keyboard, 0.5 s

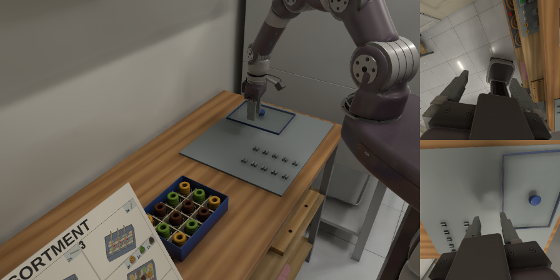R 157 633 1099, -1 100 0, 42 0 91, 44. L 202 459 178, 0 100 0, -40 0 91, 94. Base. Camera 727, 0 56 83, 100 0 0

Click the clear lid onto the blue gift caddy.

R> d37 f13 w94 e9
